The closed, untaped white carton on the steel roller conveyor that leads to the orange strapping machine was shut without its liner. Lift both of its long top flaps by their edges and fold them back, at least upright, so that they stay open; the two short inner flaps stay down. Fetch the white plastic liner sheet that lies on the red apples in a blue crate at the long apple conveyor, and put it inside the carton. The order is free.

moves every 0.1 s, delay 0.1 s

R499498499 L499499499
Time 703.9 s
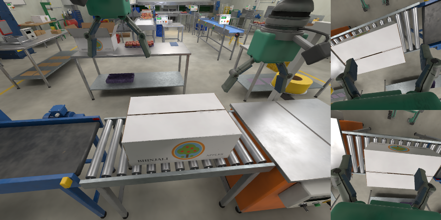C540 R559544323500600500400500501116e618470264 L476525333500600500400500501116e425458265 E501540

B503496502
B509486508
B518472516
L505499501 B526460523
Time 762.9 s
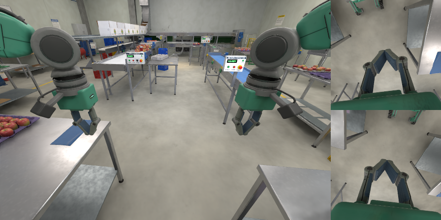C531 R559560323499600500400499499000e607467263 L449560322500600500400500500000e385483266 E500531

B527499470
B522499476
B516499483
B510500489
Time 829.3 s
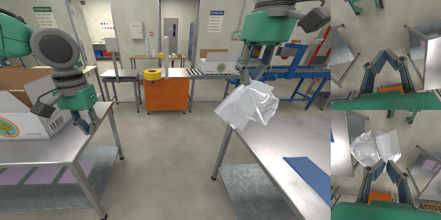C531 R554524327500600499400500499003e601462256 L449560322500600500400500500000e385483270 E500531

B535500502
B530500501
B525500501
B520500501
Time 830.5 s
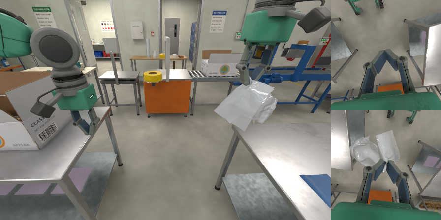C531 R554524327500600500400500499003e601462257 L449560322500600500400500500000e385483271 E500531

hold
hold
hold
hold
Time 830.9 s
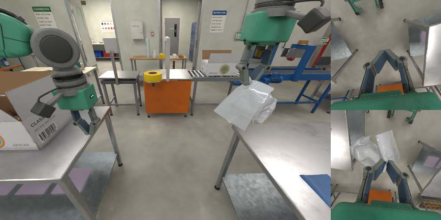C531 R554524327500600500400500499003e601462257 L449560322500600500400500500000e385483271 E500531

hold
B501500500
B505500500
B510500500
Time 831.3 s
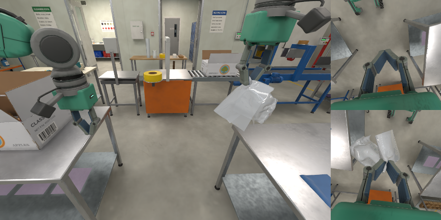C531 R554524327500600500400500499003e601462257 L449560322500600500400500500000e385483271 E500531

B515501500
B521501500
B527501500
B532501500
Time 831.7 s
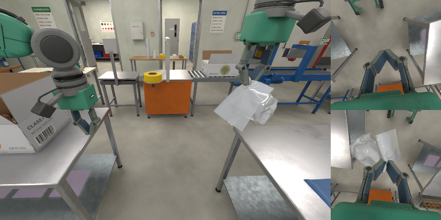C531 R554524327500600500400500499003e601462256 L449560322500600500400500500000e385483270 E500531

B536501500
B541501500
B546501500
B550502500
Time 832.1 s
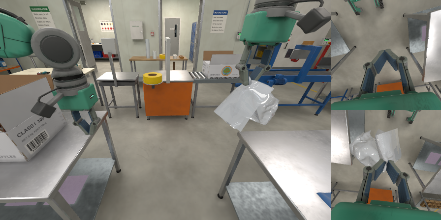C531 R554524327500600500400500499003e601462255 L449560322500600500400500500000e385483269 E500531

B554502500
B558502500
B562502500
B566502500
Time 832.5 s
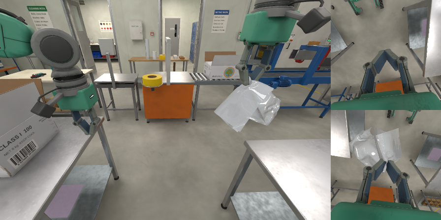C531 R554524327500600500400500499003e601462254 L449560322500600500400500500000e385483268 E500531

B569502500
B571502500
B573503500
B576503500
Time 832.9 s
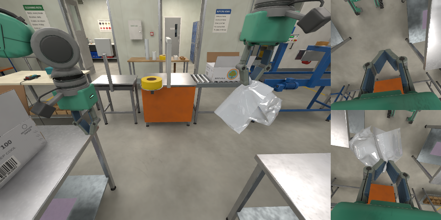C531 R554524327500600500400500499003e601462253 L449560322500600500400500500000e385483267 E500531

B577503500
B579502500
B579502500
B579503500
